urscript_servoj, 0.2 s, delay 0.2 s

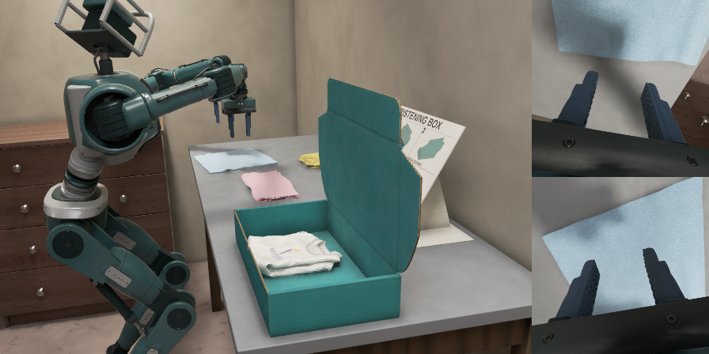R joints 103 -12 -96 64 -75 89 -19, 438 139 121, 0 0 -100, -100 -7 0, 47. L joints 93 70 -79 108 95 -103 -47, 417 346 138, 1 0 -100, -100 -7 -1, 46. Torso joints 271. Base. Camera 152 -1611 497, 20 94 -29, 97 -22 -4
servoj([1.8007, -0.2091, -1.6675, 1.1113, -1.3025, 1.5471, -0.3382]) # right
rq_move(147) # right
servoj([1.6228, 1.2146, -1.3731, 1.8818, 1.6576, -1.7976, -0.8178]) # left
rq_move(148) # left
set_torso([0.271])
set_base([0.000, 0.000, 0.0000])

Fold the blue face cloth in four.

servoj([1.7309, -0.1877, -1.7183, 1.1670, -1.3544, 1.4767, -0.3665]) # right
servoj([1.5392, 1.2444, -1.4357, 1.9707, 1.5953, -1.6705, -0.7175]) # left
set_torso([0.272])
